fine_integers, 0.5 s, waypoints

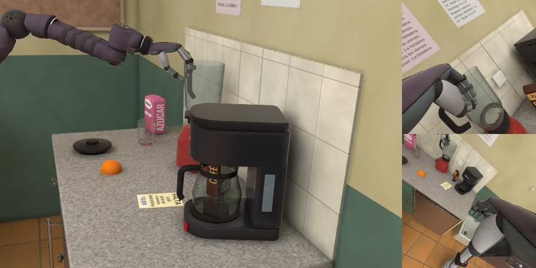R 514 -337 1343, 0 0 -100, 77 64 0, 114, tips 15 -24 137, 21 109 141, 4 109 141, -13 110 136, -28 111 118. L 766 520 1231, 55 16 -82, -79 -23 -57, 0, tips 15 -33 139, 21 -49 140, 4 -46 139, -13 -48 135, -28 -65 120. Camera 1288 -831 1496, -30 90 -31, 94 33 4
51423,-33701,134293,-13306,-28444,-39,11420,1513,-2440,13741,2103,10923,14063,396,10947,14054,-1253,11000,13594,-2806,11109,11814,76638,51992,123075,-20871,15691,-4917,0,1543,-3280,13882,2107,-4882,13954,367,-4603,13930,-1257,-4835,13546,-2800,-6488,12040

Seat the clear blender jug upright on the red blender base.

51407,-33709,134301,-13304,-28441,-52,11420,1511,-2436,13742,2106,10920,14064,394,10946,14055,-1256,10998,13595,-2808,11107,11815,76635,52206,121307,-20885,15691,-4922,0,1239,-5284,13181,2007,-3984,13555,430,-4067,13610,-1159,-4533,13344,-2738,-6465,12018
